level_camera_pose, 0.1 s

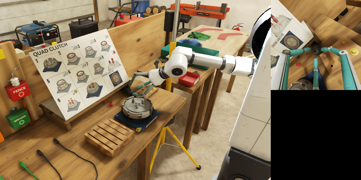R -5 556 872, -65 65 39, 66 74 -14, 45, tips 0 -29 200, 25 14 200, -25 14 200. Base. Camera 591, 0 54 84, 100 0 0
R499639468435565539566574486045t500500500i500500500m500500500 B500500500

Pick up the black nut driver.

R495643468435564541565575486045i499499500m501499500
